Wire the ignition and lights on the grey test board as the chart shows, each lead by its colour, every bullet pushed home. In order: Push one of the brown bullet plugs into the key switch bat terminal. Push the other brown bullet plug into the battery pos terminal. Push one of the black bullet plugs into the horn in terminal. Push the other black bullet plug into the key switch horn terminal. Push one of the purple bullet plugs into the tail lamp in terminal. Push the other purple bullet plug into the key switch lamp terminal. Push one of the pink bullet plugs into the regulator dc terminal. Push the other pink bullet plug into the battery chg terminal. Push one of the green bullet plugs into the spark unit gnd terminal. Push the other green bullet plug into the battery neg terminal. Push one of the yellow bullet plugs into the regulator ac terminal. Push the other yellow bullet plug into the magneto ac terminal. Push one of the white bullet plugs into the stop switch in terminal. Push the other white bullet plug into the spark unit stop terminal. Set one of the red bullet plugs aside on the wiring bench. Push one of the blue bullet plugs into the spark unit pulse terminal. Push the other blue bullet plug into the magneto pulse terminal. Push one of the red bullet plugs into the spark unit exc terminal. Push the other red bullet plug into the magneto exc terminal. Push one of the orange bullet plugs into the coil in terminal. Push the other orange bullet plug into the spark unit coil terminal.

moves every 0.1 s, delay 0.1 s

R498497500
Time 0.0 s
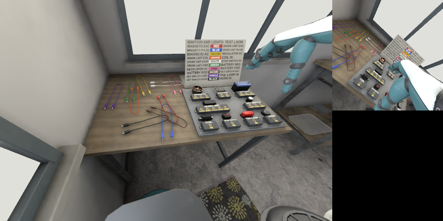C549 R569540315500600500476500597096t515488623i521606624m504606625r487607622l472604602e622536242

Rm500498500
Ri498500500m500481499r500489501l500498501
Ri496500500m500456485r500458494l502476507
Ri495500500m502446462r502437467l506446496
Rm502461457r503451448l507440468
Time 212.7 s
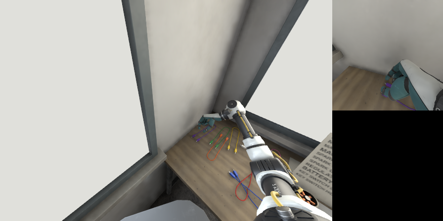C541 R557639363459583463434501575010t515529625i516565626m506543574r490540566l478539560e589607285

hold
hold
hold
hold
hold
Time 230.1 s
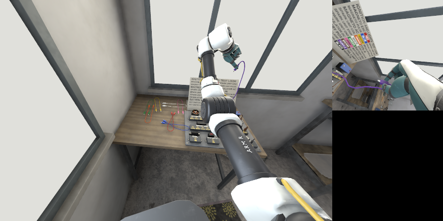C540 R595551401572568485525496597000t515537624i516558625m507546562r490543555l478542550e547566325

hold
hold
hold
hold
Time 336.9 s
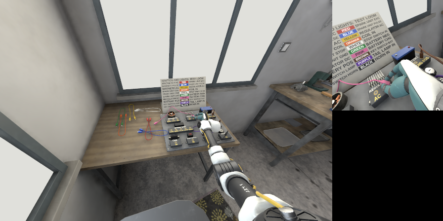C540 R561656415438556555564495577000t518536624i516559625m506545563r490543556l478542551e563622293

Rt499511496i502490496
Rt499514495i502487495
Rt500516494i503485494
R501502503
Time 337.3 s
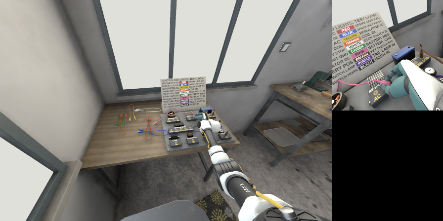C540 R561656415438556555564495577000t517536624i516558625m506545563r490543556l478542551e563622293

R501501503
R501499503t499511496i501489496
R501496504t499505498i500495498
R500495506r500500501
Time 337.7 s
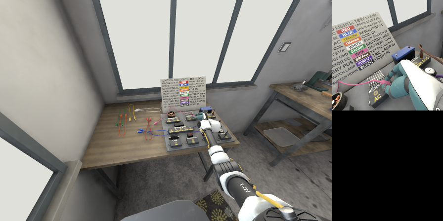C540 R561656415438556555564496577000t516537624i517558625m506545563r490543556l478542551e563622293

R499496507i501495499m500500501
R499499507t500505499l501499501
R500502505
R500505504
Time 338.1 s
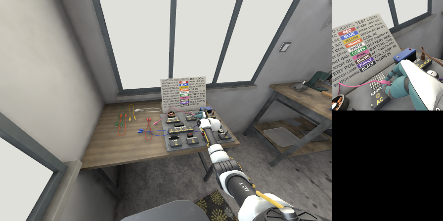C540 R560654416438556555564495577001t515536624i516559625m506545563r490543557l478542551e563621294

R501506503i500494498m500500501r500499501
R501505503
hold
Rt500506498
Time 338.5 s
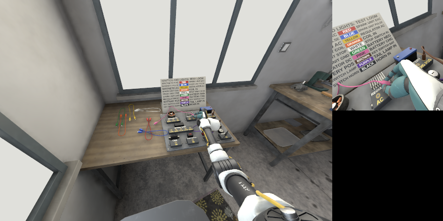C540 R560655417438556555564495577001t515536624i516559625m506545564r490542558l479541552e562621294

hold
hold
hold
R501503502
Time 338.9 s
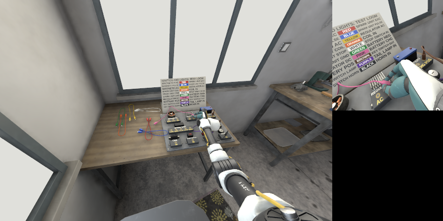C540 R560655417438556555564495577001t515536624i516559625m506545564r490542558l479541552e562621294

R501504502
hold
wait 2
R502503503
R502504503
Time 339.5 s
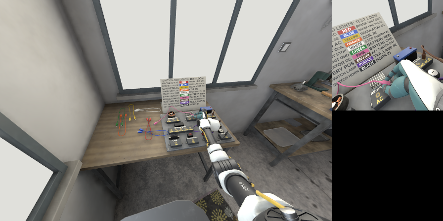C540 R560655417438556555564495577001t515536624i516559625m506545564r490542558l479541552e562621294

hold
hold
R501503503
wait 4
R501504503
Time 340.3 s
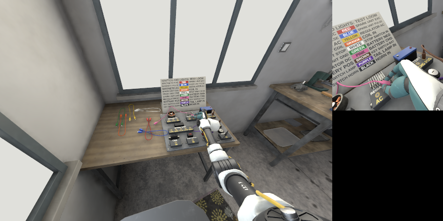C540 R560656417438556555564495577001t515536624i516559625m506545564r490542558l479541552e562621295

hold
R502504503
hold
hold
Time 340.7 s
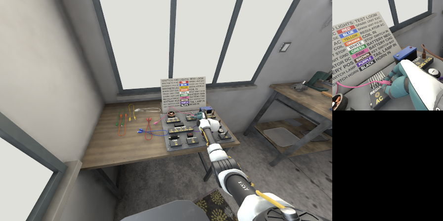C540 R560656417438556555564495577001t515536624i516559625m506545564r490542558l479541552e562621295

hold
R501503502
hold
hold
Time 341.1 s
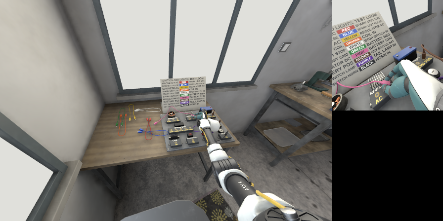C540 R560656417438556555564495577001t515536624i516559625m506545564r490542558l479541552e562621295

R501504503
hold
R502505503
hold
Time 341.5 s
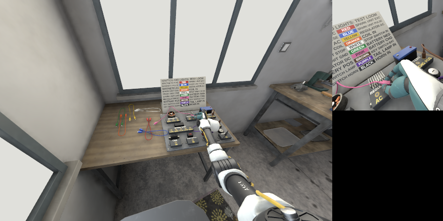C540 R560657417438556555564495577001t515536624i516559625m506545564r490542558l479541552e562621295

Ri501493498
Rt500507498i502491497
Rt500509498i502490497m500500499r500501499
Rt500510497i502489496l500501499
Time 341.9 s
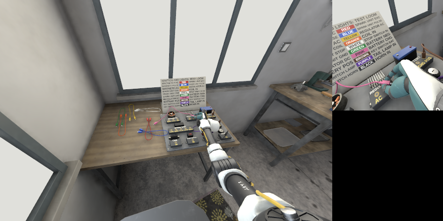C540 R560657417438556555564495577001t516536624i516559625m506545564r490542558l479541552e562621295

Rt500516494i502483494
R502504501t501519492i503480492
R503505500499500501500t501519492r500500499
R504506499i504479491m500500499
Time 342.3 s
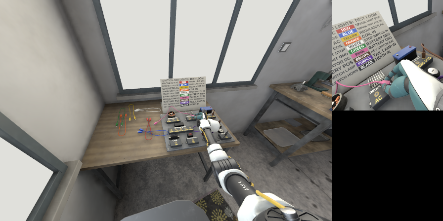C540 R560657417438556555564495577000t516538624i516559625m507545563r490543557l478542551e562621295

R504507499
hold
R503506501
hold
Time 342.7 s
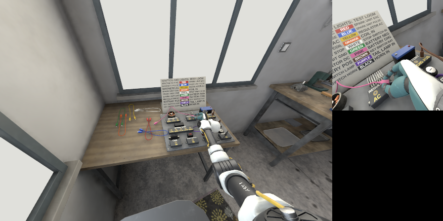C540 R561657416438556555564496577000t518538623i521559626m507545563r490543556l478542551e563621294

hold
hold
R502503502
R502500501
R502496501
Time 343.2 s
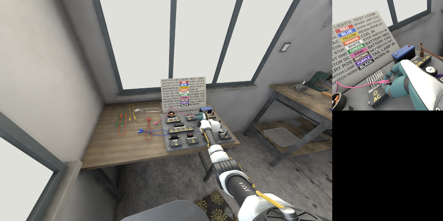C540 R561657416437556555564497577000t517538623i521558626m507545563r490543556l478542551e563621294

R502489502
R502481503t504515495i497482493
R502471503499499499500t507508498i496488496
R503464502498497497500t508507498i498491496
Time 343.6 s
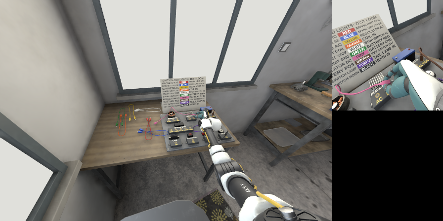C540 R561652415438556555564497577000t513537623i517558626m507545563r490543556l478542551e564622292

R504455502496494494500t504509497i501492497
R505450501493492491500t501511496i502490496
R507447501490488486500t499513496i502487496
R508450500488484482500t499515495i502485495
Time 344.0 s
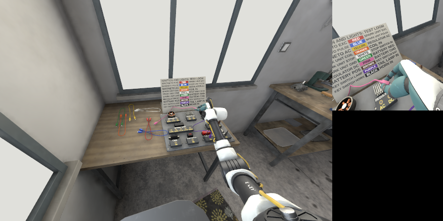C540 R562633415439565546557496582000t519537624i516559625m507545562r490543556l478542551e569619294

R509459499487480477500t500517494i503483494
R509470498487478473500t501519493i504481492
R509483498488477470500t501519492i504480491
R508495497490477468500
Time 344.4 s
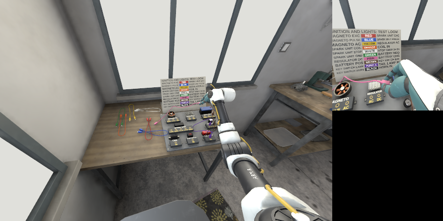C540 R566619412456588518533497595000t518537624i518558626m507545562r490543556l478542551e570607305

R508511496493477467500t501516494i500483493
R507523496495476467500t501510497i498489496
R507537495498477469500t502508497i498491497
R507546495500479472500i500492497
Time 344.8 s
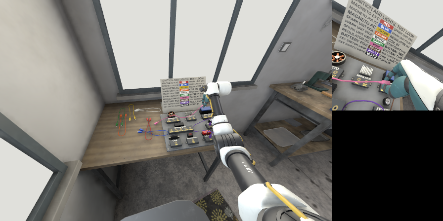C540 R571624409496600501500499600000t516536624i516558625m507545562r490543556l478542551e564601312

R506553495502482476500t502510497i502491497
R505551497503486481500t501509497i501492497
R503548498503490487500t501510497i502490497
R503541500502494491500t500509497i501491497
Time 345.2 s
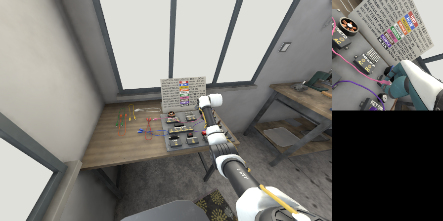C540 R574643407526596506477500597000t517536624i516559625m507545562r490543556l478542551e560610306

R501532501501497496500
R500527502
R501522503
R501522502500500500500
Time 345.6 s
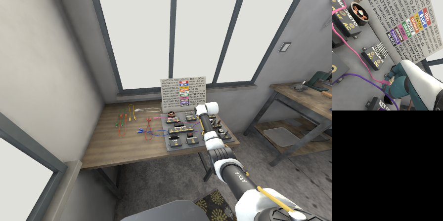C540 R574655406531595508474500596000t516536624i516559625m507545562r490543556l478542551e558614303

R501518502
R500516502
R501511503
R501508503
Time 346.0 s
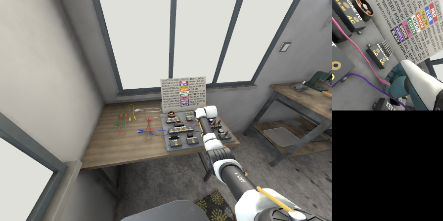C540 R574661406531595508474500596000t516536624i516559625m507545562r490543556l478542551e557614303

hold
R501504502t500510497i502490497
Rt500512496i502488496
Rt501514495i503486495
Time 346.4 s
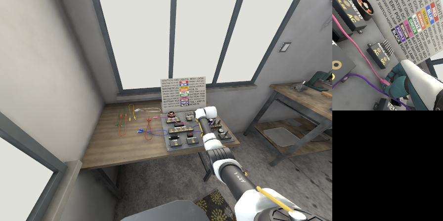C540 R574662406531595508474500596000t516536624i516558625m507545562r490543556l478542551e557614303

Rt502516495i503483494
Rt502518494i503482493
Rt502520492i503480491
Ri503479491
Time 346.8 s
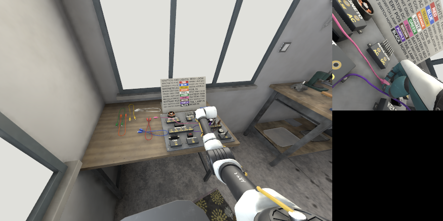C540 R574661406531595508474500596000t516537624i517558625m507545562r490543556l478542551e557614303

Rt501518493i500481492m500500501
Rt502508497i494489495m500499505r500500503l500500502
Rt505496500i493501499m500501507r500497505l501498506
Rt505493501i498507501m500499509r500498508l501498505
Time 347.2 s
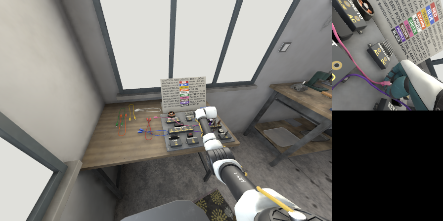C540 R574662406531595508474500596000t510535624i517556625m507544566r490543558l478542552e557614303

Rt504495501i498508501l500499503
Rt503496501i498509502m500499504r500500504l500500502
R501501503t501498500i498507501
R501499503i499506501l500500502
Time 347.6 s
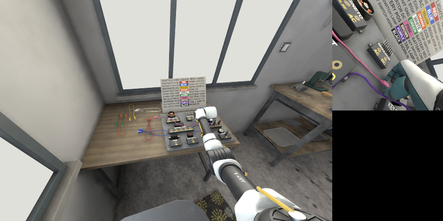C540 R574662406531595508473500596008t515530624i515563625m507543574r490541565l478540557e557614303

R500493503i499504500r500500501
R501485503i499500500
R500477502500500499500t499501500i500497499l501499501
R499470501500500498500
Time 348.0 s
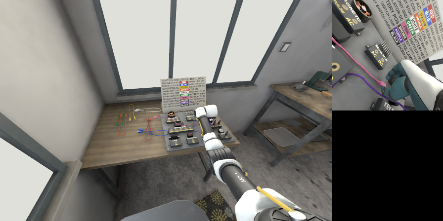C540 R574657406531595508474500596011t516529624i515567626m507543574r490540566l478540559e557614303

R497467501501500496500i500498500
R494467501502500494500
R491472500502500492500i500499500
R490479499502500491500
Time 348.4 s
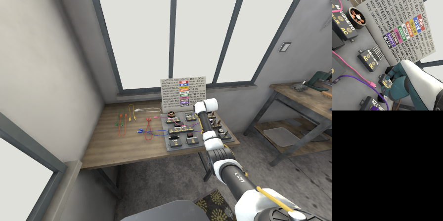C540 R572644406537592510474500596009t515530624i515564626m507543574r490540566l479539560e557614303

R491486499502500491500
R493493500502500492500
R495497501501500495500
hold
